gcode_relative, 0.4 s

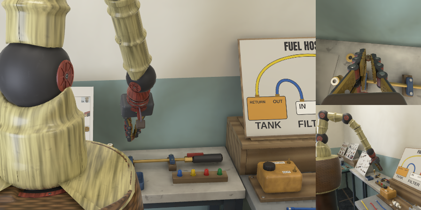R 652 -139 101, 54 12 -84, 20 -98 -1, 10. Camera -774 -200 748, 93 -1 -36, -2 -100 -1

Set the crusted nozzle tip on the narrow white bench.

G91 G1 X26.3 Y-29.0 Z-57.0 A-0.1 B-0.2 C-1.7 S6.4
